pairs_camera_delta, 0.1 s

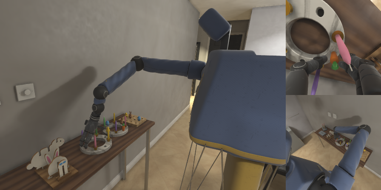R -375 318 1052, -36 91 20, -8 18 -98, 34, tips 0 -29 177, 15 27 178, -15 28 178. Base. Camera 659, 3 -96 -26

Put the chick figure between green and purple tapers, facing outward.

position x=+0 y=-5 z=-1 grip=+1 thumb thumb_x=+0 thumb_y=+0 thumb_z=+0 index index_x=+0 index_y=+0 index_z=+0 middle middle_x=+0 middle_y=+0 middle_z=+0 | base forward=+0 left=+0 turn_left=+0.0
